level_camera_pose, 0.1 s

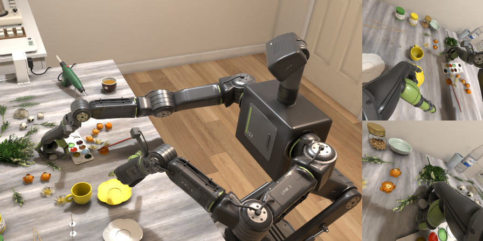R -404 990 1071, 0 98 -19, -100 0 3, 28, tips 16 17 107, 16 76 107, 6 44 74, -10 40 66, -21 39 59. L -127 875 935, -18 54 83, 76 -45 46, 70, tips 15 12 123, 15 -102 125, 6 -44 75, -10 -40 66, -21 -39 60. Camera 990, 4 59 81, 100 -7 0
R399748518500598481400500503028t500500500i500500500m500500500r500500500l500500500 L468719484482554583576455546070t500500500i500500500m500500500r500500500l500500500

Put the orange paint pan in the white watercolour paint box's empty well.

R399749518500598481400500503028r501500501 Lt500499500i500497499l500500501
